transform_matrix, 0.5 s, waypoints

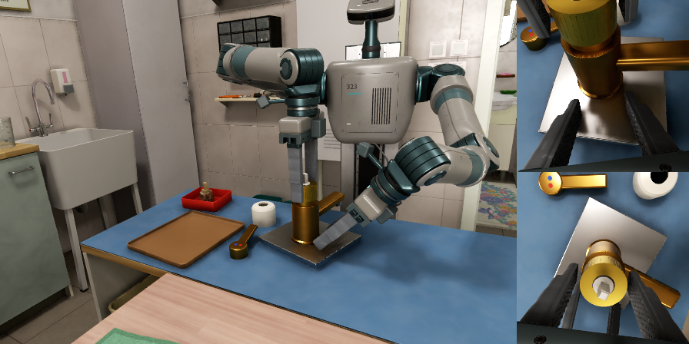R 718 -104 129, 0 0 -100, -98 20 0, 64. L 730 -53 32, -17 -67 -73, -97 25 0, 57. Base. Camera 1423 53 400, -90 -33 -30, -33 94 -6
right matrix: -0.196 -0.981 0.003 0.718 -0.981 0.196 0.000 -0.104 -0.001 -0.003 -1.000 0.129; gripper: 0.064
left matrix: -0.185 -0.967 -0.174 0.730 -0.701 0.254 -0.666 -0.053 0.688 -0.001 -0.725 0.032; gripper: 0.057
base: 0.000 0.000 0.000

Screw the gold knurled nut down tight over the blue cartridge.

right matrix: 0.877 -0.481 0.000 0.719 -0.481 -0.877 -0.002 -0.104 0.001 0.002 -1.000 0.127
left matrix: -0.196 -0.964 -0.182 0.730 -0.713 0.267 -0.648 -0.055 0.673 0.003 -0.740 0.015; gripper: 0.058
